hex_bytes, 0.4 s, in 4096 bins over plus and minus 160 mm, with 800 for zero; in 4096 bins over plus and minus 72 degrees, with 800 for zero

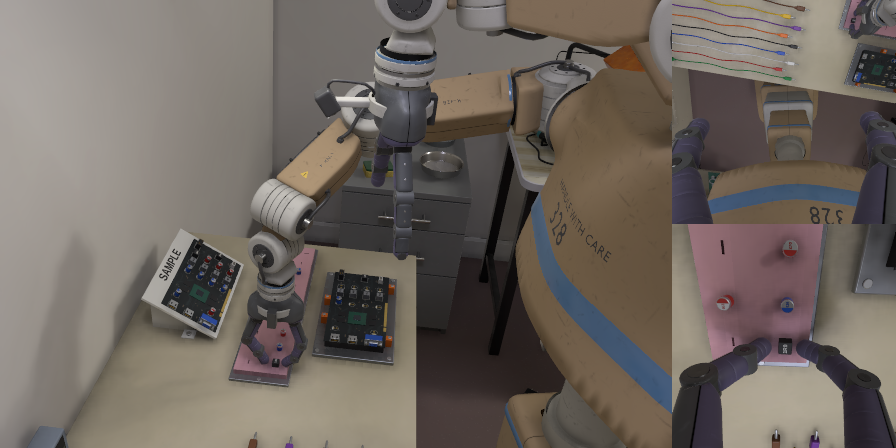R -59 816 839, 0 100 0, 99 0 -10, 21, tips 0 -19 146, 0 18 147. L 80 378 630, 0 100 0, -11 0 99, 126, tips 0 75 146, 0 -74 147. Base. Camera 848, 3 54 84, 100 -6 0

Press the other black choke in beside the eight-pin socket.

800800800800800800F328008698008007987FE800800800800800800000800800800800800800800800800
